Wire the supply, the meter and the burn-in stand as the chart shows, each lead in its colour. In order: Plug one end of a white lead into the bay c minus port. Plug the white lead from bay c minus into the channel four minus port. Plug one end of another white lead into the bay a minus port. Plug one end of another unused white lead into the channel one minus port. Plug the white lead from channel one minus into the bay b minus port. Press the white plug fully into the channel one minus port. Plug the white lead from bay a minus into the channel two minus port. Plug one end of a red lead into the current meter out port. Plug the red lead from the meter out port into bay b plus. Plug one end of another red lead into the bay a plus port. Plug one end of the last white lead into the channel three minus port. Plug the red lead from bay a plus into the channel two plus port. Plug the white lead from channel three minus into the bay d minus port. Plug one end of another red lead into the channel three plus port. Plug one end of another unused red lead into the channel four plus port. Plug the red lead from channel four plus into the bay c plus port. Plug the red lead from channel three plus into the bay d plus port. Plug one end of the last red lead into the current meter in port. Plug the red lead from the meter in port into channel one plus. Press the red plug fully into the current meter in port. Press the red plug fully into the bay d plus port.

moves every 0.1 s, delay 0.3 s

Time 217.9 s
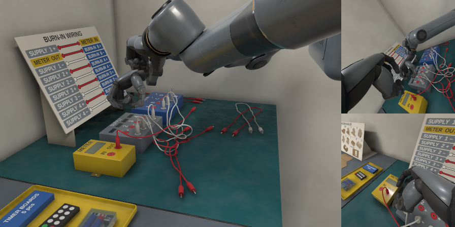C520 R477570455504586449400508505007t517530608i525563609m506544575r487540566e580542519 L489541425481590540543544421007t517470608i525437609m506456575r487460566e546491308

R525492541518506502500
R525494541518506502500
R524497541519506502500e522486520
R524500541519505501500
R524502541519505500500
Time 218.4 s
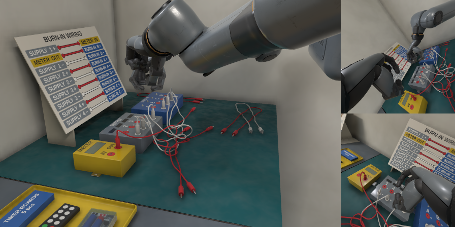C520 R490564478495598480402498517007t517530608i525563609m506544575r487540566e593538531 L489541425481590540543544421007t517470608i525437609m506456575r487460566e546491308

R524504541518506500500
R524506541518506500500
R524509541519506500500
R524511541519506500500
R524513541518506499500e521487508
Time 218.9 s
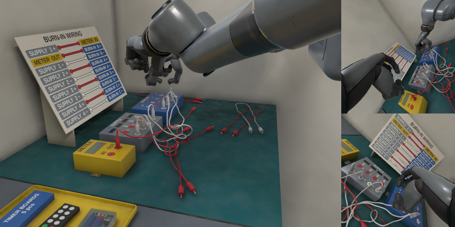C520 R503566501492599514404489525007t517530608i525563609m506544575r487540566e606531539 L489541425481590540543544421007t517470608i525437609m506456575r487460566e546491308

R524515541518507499500e518488506
R523518541518507499500e517492504
R523521541518506498500e515495502
R523524541518506498500e513498500
R521526538517506498500e509501499
